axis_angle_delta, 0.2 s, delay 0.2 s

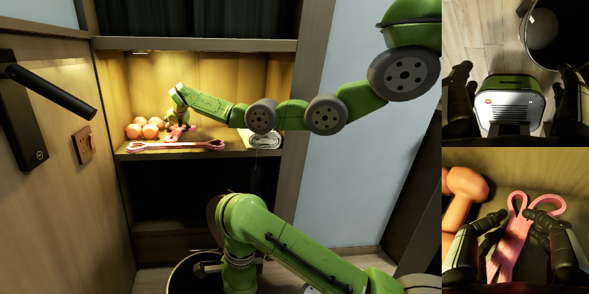R 638 -698 689, 19 -69 -69, -97 -23 -3, 21, tips 18 -19 147, 18 18 147, -18 30 149, -18 -27 149. L 458 -28 489, 0 0 -100, 0 -100 0, 126, tips 18 74 147, 18 -74 147, -18 -74 147, -18 74 147. Camera 527 268 1008, -9 -91 -40, -100 9 1

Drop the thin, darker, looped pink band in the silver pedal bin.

right position: -0.3 0.9 4.6; rotation: -0.59 -0.81 -0.06 0.1; gripper: 2.2; thumb: 0.0 -0.1 0.0; index: 0.0 0.1 0.0; middle: 0.0 -2.6 -0.8; ring: 0.0 2.5 -0.8
left position: 0.0 0.0 0.0; rotation: -0.70 -0.71 0.02 0.1
